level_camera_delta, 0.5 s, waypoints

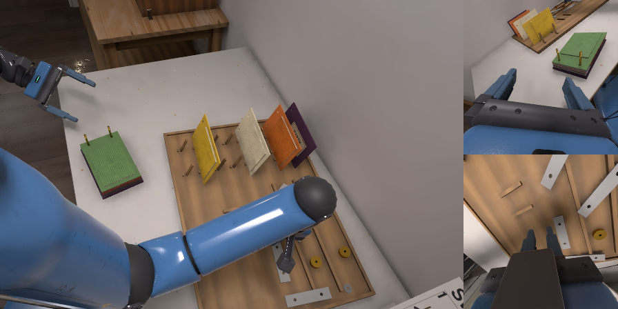R 156 691 274, -15 98 8, 99 15 1, 25. L -323 675 624, 91 37 -18, -36 50 -79, 94. Base. Camera 758, 9 81 58, 99 -11 0

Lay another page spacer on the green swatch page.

R543505471490483481500 L500500500 B500500500
